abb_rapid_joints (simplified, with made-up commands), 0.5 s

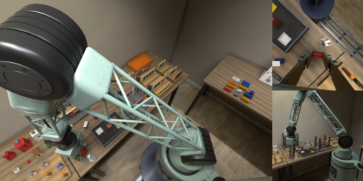R joints 37 37 126 0 17 6, 515 -364 9, 0 0 -100, 69 72 0, 47. Torso joints 30. Base. Camera 343 -22 930, -33 -49 -80, -83 55 1
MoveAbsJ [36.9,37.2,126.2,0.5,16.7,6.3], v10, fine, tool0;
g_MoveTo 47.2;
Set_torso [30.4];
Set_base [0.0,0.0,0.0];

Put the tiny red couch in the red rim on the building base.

MoveAbsJ [36.9,35.1,125.8,0.4,19.2,6.3], v20, fine, tool0;
g_MoveTo 39.4;
Set_base [-0.2,-0.1,0.0];
